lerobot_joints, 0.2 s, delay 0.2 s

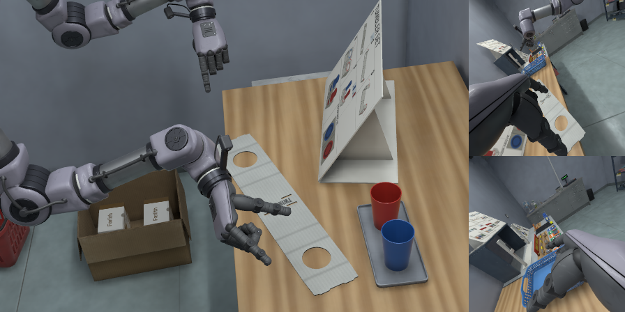R joints 9 7 100 127 76 -37, 563 -405 292, 84 -38 -39, -44 -89 -9, 72, tips 15 -12 123, 26 105 125, 5 44 74, -11 40 66, -27 38 60. L joints 15 14 95 60 -99 -70, 467 222 217, 0 -14 -99, -12 98 -14, 72, tips 15 12 123, 26 -105 125, 5 -44 74, -11 -40 66, -27 -38 60. Torso joints 677. Base. Camera 537 -1281 1253, -2 75 -66, 99 -8 -12
{"right_j1.pos": 8.8, "right_j2.pos": 7.5, "right_j3.pos": 99.7, "right_j4.pos": 126.7, "right_j5.pos": 75.6, "right_j6.pos": -36.7, "right_grip.pos": 75, "right_thumb_x.pos": 15.0, "right_thumb_y.pos": -12.3, "right_thumb_z.pos": 123.0, "right_index_x.pos": 25.9, "right_index_y.pos": 105.2, "right_index_z.pos": 124.5, "right_middle_x.pos": 5.0, "right_middle_y.pos": 43.9, "right_middle_z.pos": 74.0, "right_ring_x.pos": -11.3, "right_ring_y.pos": 40.2, "right_ring_z.pos": 66.1, "right_little_x.pos": -27.1, "right_little_y.pos": 37.7, "right_little_z.pos": 59.9, "left_j1.pos": 14.6, "left_j2.pos": 14.5, "left_j3.pos": 94.5, "left_j4.pos": 60.2, "left_j5.pos": -98.6, "left_j6.pos": -70.1, "left_grip.pos": 75, "left_thumb_x.pos": 15.0, "left_thumb_y.pos": 12.2, "left_thumb_z.pos": 123.0, "left_index_x.pos": 25.9, "left_index_y.pos": -105.1, "left_index_z.pos": 124.5, "left_middle_x.pos": 5.0, "left_middle_y.pos": -43.8, "left_middle_z.pos": 74.0, "left_ring_x.pos": -11.3, "left_ring_y.pos": -40.1, "left_ring_z.pos": 66.4, "left_little_x.pos": -27.1, "left_little_y.pos": -37.7, "left_little_z.pos": 59.9, "t1.pos": 677.0, "forward.pos": 0.0, "left.pos": 0.0, "turn_left.pos": 0.0}

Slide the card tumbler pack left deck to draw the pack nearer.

{"right_j1.pos": 14.3, "right_j2.pos": 5.0, "right_j3.pos": 87.9, "right_j4.pos": 99.6, "right_j5.pos": 47.2, "right_j6.pos": -26.2, "right_grip.pos": 74, "right_thumb_x.pos": 15.0, "right_thumb_y.pos": -12.0, "right_thumb_z.pos": 123.1, "right_index_x.pos": 25.9, "right_index_y.pos": 104.4, "right_index_z.pos": 124.4, "right_middle_x.pos": 5.0, "right_middle_y.pos": 43.9, "right_middle_z.pos": 73.9, "right_ring_x.pos": -11.1, "right_ring_y.pos": 40.3, "right_ring_z.pos": 66.4, "right_little_x.pos": -26.8, "right_little_y.pos": 37.7, "right_little_z.pos": 60.0, "left_j1.pos": 14.6, "left_j2.pos": 14.5, "left_j3.pos": 94.5, "left_j4.pos": 60.2, "left_j5.pos": -98.6, "left_j6.pos": -70.1, "left_grip.pos": 74, "left_thumb_x.pos": 15.0, "left_thumb_y.pos": 11.9, "left_thumb_z.pos": 123.1, "left_index_x.pos": 25.9, "left_index_y.pos": -104.4, "left_index_z.pos": 124.4, "left_middle_x.pos": 5.0, "left_middle_y.pos": -43.7, "left_middle_z.pos": 73.9, "left_ring_x.pos": -11.1, "left_ring_y.pos": -40.2, "left_ring_z.pos": 66.0, "left_little_x.pos": -26.8, "left_little_y.pos": -37.7, "left_little_z.pos": 60.0, "t1.pos": 677.0, "forward.pos": 0.1, "left.pos": 0.0, "turn_left.pos": 0.0}
